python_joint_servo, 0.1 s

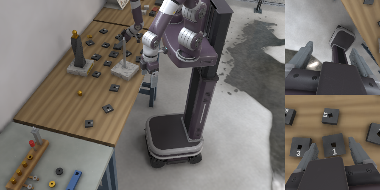R joints 36 43 57 90 -17 -52 -5, 402 -376 42, 64 -18 -74, -27 -96 0, 78. L joints 35 3 15 121 1 41 -19, 303 359 322, 1 0 -100, 29 -96 0, 94. Torso joints 855. Base. Camera 496 1361 1224, -11 -70 -71, -99 14 2
right.servo_j([0.636, 0.758, 0.994, 1.568, -0.305, -0.904, -0.084])
right.gripper.move(0.078)
left.servo_j([0.618, 0.048, 0.267, 2.110, 0.010, 0.709, -0.328])
left.gripper.move(0.094)
torso.move(0.855)
base.move(0.000, 0.000, 0.000)

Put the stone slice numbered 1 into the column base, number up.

right.servo_j([0.632, 0.774, 0.994, 1.553, -0.305, -0.910, -0.089])
left.servo_j([0.618, 0.048, 0.267, 2.110, 0.010, 0.709, -0.327])
